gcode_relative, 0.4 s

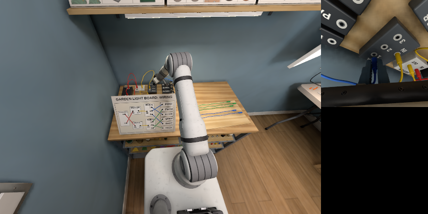R 789 140 83, 39 37 -85, -69 73 0, 11. Base. Camera -3 145 772, 59 -4 -80, -7 -100 0

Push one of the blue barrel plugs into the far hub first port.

G91 G1 X-0.7 Y0.0 Z-16.8 A0.0 B0.0 C0.0 S0.0
